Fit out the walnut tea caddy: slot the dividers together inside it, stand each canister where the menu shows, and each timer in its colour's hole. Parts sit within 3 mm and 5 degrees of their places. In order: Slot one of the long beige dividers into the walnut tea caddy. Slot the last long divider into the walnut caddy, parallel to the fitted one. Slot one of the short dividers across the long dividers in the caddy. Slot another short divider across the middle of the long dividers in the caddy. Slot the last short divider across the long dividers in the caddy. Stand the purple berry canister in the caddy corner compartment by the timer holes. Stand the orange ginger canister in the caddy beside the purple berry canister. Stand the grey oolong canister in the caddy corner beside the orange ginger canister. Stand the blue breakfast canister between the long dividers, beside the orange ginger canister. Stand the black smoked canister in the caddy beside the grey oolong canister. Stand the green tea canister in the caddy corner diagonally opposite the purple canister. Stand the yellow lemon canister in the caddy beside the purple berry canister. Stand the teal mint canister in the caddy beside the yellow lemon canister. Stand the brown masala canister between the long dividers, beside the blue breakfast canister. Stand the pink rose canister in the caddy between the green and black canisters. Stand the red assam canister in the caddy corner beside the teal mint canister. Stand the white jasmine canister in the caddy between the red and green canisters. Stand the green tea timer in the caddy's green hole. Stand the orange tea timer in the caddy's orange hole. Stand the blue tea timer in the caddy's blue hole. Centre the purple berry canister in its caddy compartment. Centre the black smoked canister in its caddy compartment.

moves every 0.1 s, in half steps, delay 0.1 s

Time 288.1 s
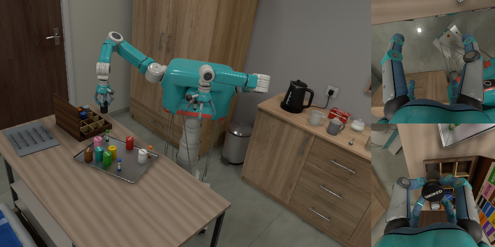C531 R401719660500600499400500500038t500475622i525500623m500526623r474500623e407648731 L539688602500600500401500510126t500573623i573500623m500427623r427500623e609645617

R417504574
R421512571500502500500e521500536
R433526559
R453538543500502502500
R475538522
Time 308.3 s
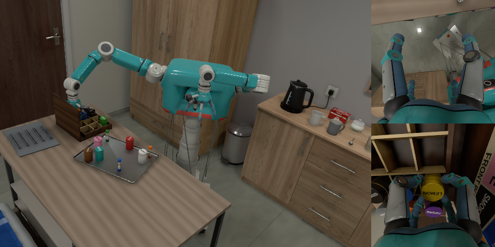C531 R362748655501600499400501497050t500468623i532500624m500531624r468500623e397660709 L539688602500600500401500510126t500573623i573500623m500427623r427500623e609645617

R500486502
R500472502t500499500i501500500m500502500r499500500
R500454500
R506442497
R527440490498504500500
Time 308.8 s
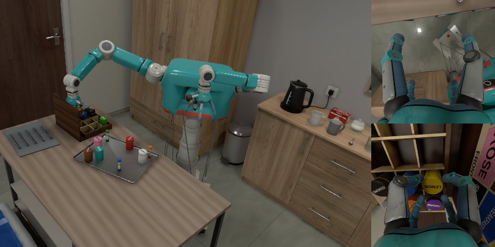C531 R362740655500600499400500497053t500467623i533500624m500533624r467500623e398657712 L539688602500600500401500510126t500573623i573500623m500427623r427500623e609645617

R552450483500508500500e505494526
R573464470500510500500
R585480456500512500500
R590492450500514500500
R587496440500514500500
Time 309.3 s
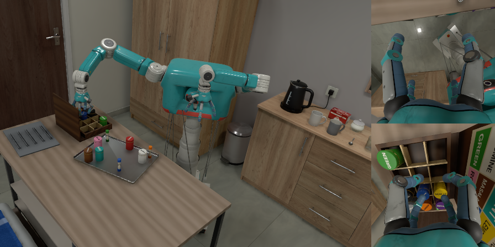C531 R381732645500600499400500507054t500467623i533500624m500534624r467500623e398656713 L539688602500600500401500510126t500573623i573500623m500427623r427500623e609645617

R582496433500514498500
R575498427500514498500
R568500422500514500500
R563498415500514500500
R555498410500514500500
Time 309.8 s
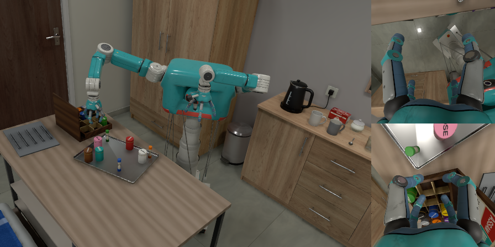C531 R401732625500600499402500519054t500467623i533500624m500534624r467500623e396660696 L539688602500600500401500510126t500573623i573500623m500427623r427500623e609645617

R548498407500514500500
R542498406500514500500
R537498402498514500500e525516400
R533500399498512500500
R527504402500512500500
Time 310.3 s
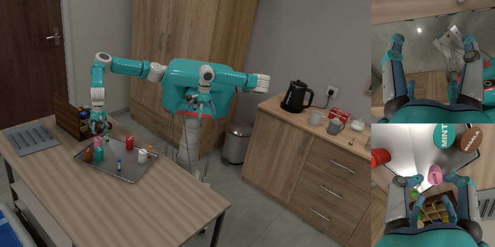C531 R412732599500600499405500532054t500467623i533500624m500534624r467500623e401665670 L539688601500600500401500510126t500573623i573500623m500427623r427500623e609645617

R521518412500512500500
R514526427498508500500
R508526457
R504520483
R500512498
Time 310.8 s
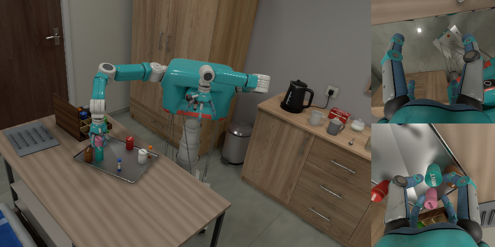C531 R415738583501600499407501537054t500467623i533500624m500534624r467500623e409672655 L539688601500600500401500510126t500573623i573500623m500427623r427500623e609645617

R498506502
hold
hold
hold
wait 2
R502506500
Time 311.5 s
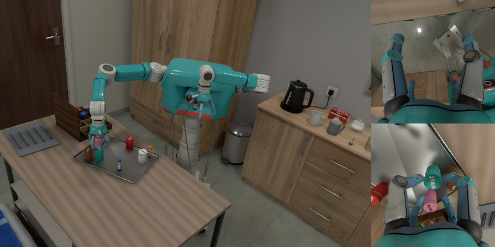C531 R415739583500600499407501537054t500467623i533500624m500534624r467500623e409672655 L539688601500600500401500510126t500573623i573500623m500427623r427500623e609645617

R502516500
R502528502
R500536502t500504500i495500500m500495500r505500500
R500532502t500505500i494500500m500494500
R500520502t500505500i494500500m500494500r505500500
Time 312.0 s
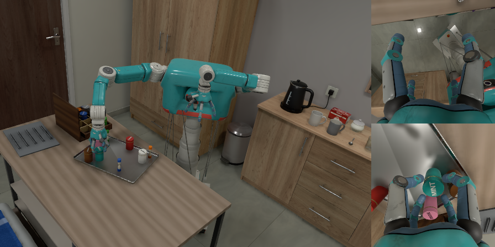C531 R416747582501600499407501537048t500470623i530500624m500531624r470500623e410676653 L539688601500600500401500510126t500573623i573500623m500427623r427500623e609645617

R500508502t500505500i494500500m500494500r506500500
Rt500505500i494500500m500494500r506500500
Rt500501500i499500500m500496500r501500500
Rt500505498i491500497m500491497r508500497
R500496502t500511495i484500493m500484493r516500493
R500486502t500515494i478500490m500479490r522500490
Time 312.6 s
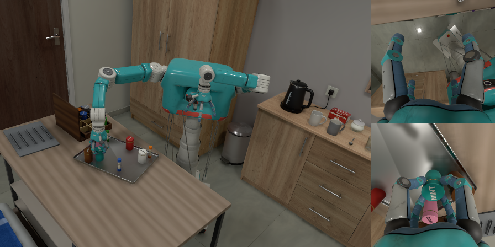C531 R416748582500600499407501537039t500474623i526500623m500526624r473500623e410677653 L539688601500600500401500510126t500573623i573500623m500427623r427500623e609645617

R500470502r521500491
R500444502
R500424502i480500491
R500412500
R501412506
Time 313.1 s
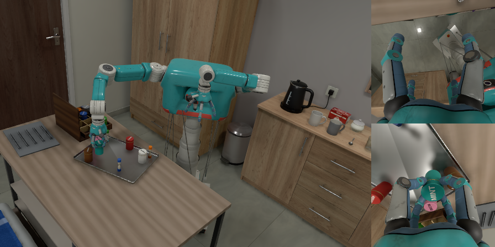C531 R416734582500600499407501537038t500474623i525500623m500525623r474500623e409671655 L539688601500600500401500510126t500573623i573500623m500427623r427500623e609645617

R498420531500496500500e488456528
R498434557500492500500
R491456584500488500500
R485474599500486500500
R476488606500484500500
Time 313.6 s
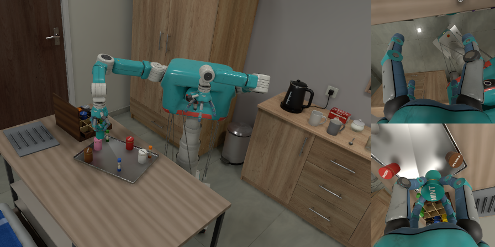C531 R414719598500600499404500529038t500474623i525500623m500525623r474500623e402661671 L539688601500600500401500510126t500573623i573500623m500427623r427500623e609645617

R470494605502484500500
R461498602502484500500
R454498597500484500500
R444496592500484500500
R435496585502484500500
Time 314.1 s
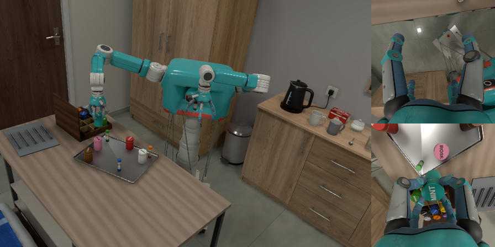C531 R402719625500600499401500515038t500474623i525500623m500525623r474500623e397658698 L539688602500600500401500510126t500573623i573500623m500427623r427500623e609645617

R426498577502484500500
R419498569500482500500
R413502562500482500500
R412512554502484500500
R426528538500490500500
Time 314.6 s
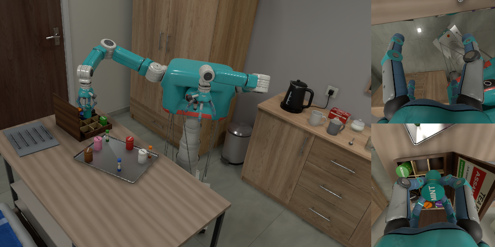C531 R380721642500600500400500499038t500474623i525500623m500525623r474500623e398656712 L539688602500600500401500510126t500573623i573500623m500427623r427500623e609645617

R447540523500494500500
R471538512
R493526505
R500514502
hold
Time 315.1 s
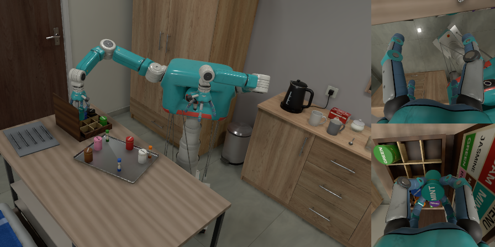C531 R373729646500600500400500497038t500474623i525500623m500525623r474500623e398657712 L539688602500600500401500510126t500573623i573500623m500427623r427500623e609645617

R500500500
hold
hold
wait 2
R500506502498500500500t500514494i480499491r520499491
R498520502498500498500i480499491r520499491
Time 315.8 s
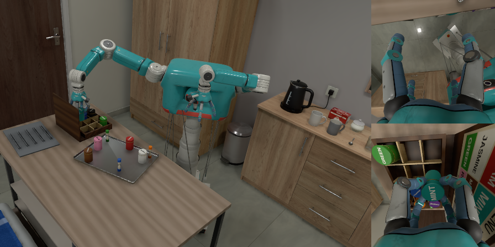C531 R373730645500600499400500497038t500474623i525500623m500525623r474500623e398657711 L539688602500600500401500510126t500573623i573500623m500427623r427500623e609645617

R498540502i480499491r520499491
R500554500i480499491r520499491
R500560502i480499491r520499491
R500556502t500510496i485499494m500485494r515499494
R500540502t500504499i495500499m500495499r505500499
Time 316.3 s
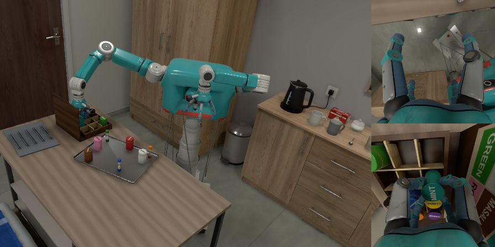C531 R373745645501600499400501497038t500474623i525500623m500525623r474500623e397659707 L539688601500600500401500510126t500573623i573500623m500427623r427500623e609645617

R500522500t500499500i501500500m500501500r499500500
R500508502t500498500i502500500m500502500r498500500
Rt500497500i503500500m500503500r497500500
Rt500496500i504500500m500504500r496500500
Rt500496500i505500500m500505500
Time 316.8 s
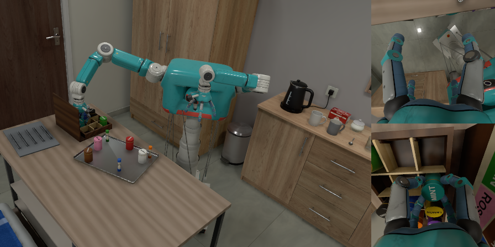C531 R373748645501600499400501497046t500470623i529500624m500529624r470500623e396660706 L539688602500600500401500510126t500573623i573500623m500427623r427500623e609645617

hold
R500496500
R500486500r499500500
R500472500t500499500r498500500
R500452502
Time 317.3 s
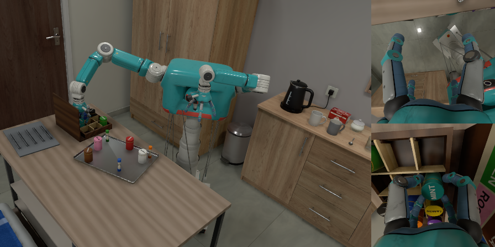C531 R373746645501600499400501497052t500467623i533500624m500533624r468500623e396660707 L539688601500600500401500510126t500573623i573500623m500427623r427500623e609645617

R506440499r499500500
R527440492
R554450481
R576466466
R587480456
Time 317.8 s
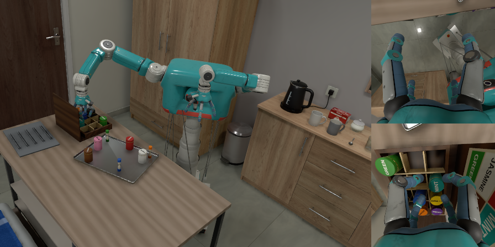C531 R383733641501600499400501497053t500467623i533500624m500533624r467500623e398657710 L539688602500600500401500510126t500573623i573500623m500427623r427500623e609645617

R589490444
R584496434
R574498423500500500500e496514426
R563498415e501512415
R548496405e507514404
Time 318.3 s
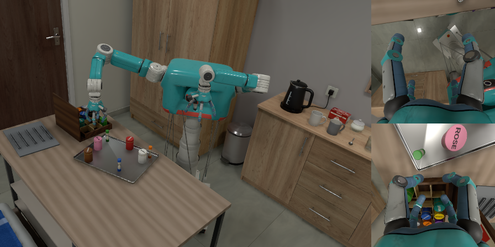C531 R404731622501600499400501497053t500467623i533500624m500533624r467500623e396660694 L539688602500600500401500510126t500573623i573500623m500427623r427500623e609645617

R531500403e513518401
R514498397
R502498395
R490502394500500502500
R480506398
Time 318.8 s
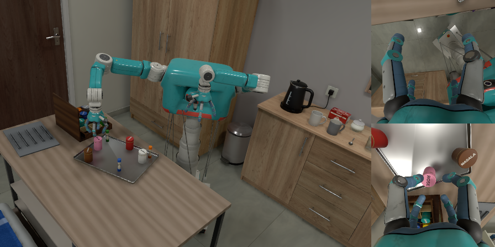C531 R407732594501600500400501497053t500467623i533500624m500533624r467500623e403666667 L539688602500600500401500510126t500573623i573500623m500427623r427500623e609645617

R474516411
R474526427
R482526458
R492522483
R496512499
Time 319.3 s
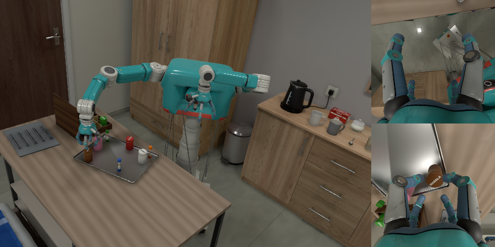C531 R403738578500600500400500497053t500467623i533500624m500533624r467500623e413674650 L539688601500600500401500510126t500573623i573500623m500427623r427500623e609645617

R496504501
hold
R500498502
hold
hold
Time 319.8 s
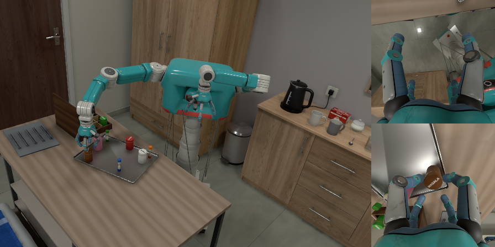C531 R402739578500600499400500497053t500467623i533500624m500533624r467500623e413675650 L539688601500600500401500510126t500573623i573500623m500427623r427500623e609645617

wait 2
R500506500
R500516500
R502530502
R502536502500498500500t500504500i495500500m500495500r505500500
R500532502t500505500i494500500m500494500
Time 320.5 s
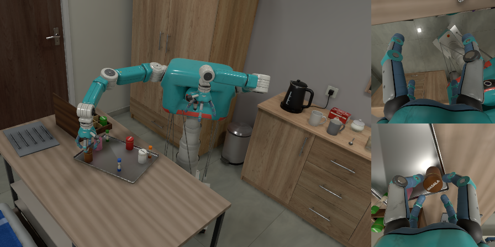C531 R402744578500600500400500497053t500467623i533500624m500533624r467500623e413678649 L539688601500600500401500510126t500573623i573500623m500427623r427500623e609645617

R500520502t500505500i494500500m500494500r505500500
R500508502t500505500i494500500m500494500r506500500
Rt500505500i494500500m500494500r506500500
Rt500501499i498500499m500498499r502500499
Rt500506497i491500496m500490496r509500496
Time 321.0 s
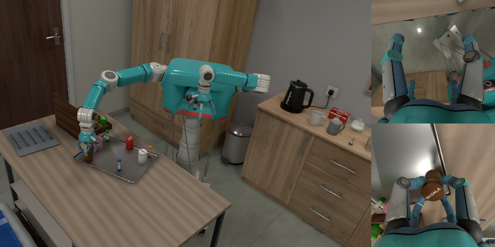C531 R402748578500600499400500496041t500473624i526500624m500527624r472500624e413680649 L539688602500600500401500510126t500573623i573500623m500427623r427500623e609645617

R500496502t500511496i483500493m500483493r517500493
R500484502t500514494i479500490m500479490r521500491
R500466502t500514495i480500491m500480491
R500440502
R500422502i481500492
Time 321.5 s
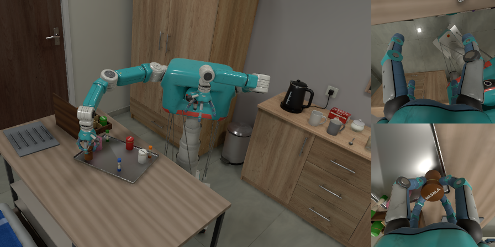C531 R402742578500600499400500496038t500474623i525500623m500525623r473500623e413677649 L539688601500600500401500510126t500573623i573500623m500427623r427500623e609645617

R501410504
R503408510e496454515
R511420535e479450539
R521438564e461454568
R522460592e450464591
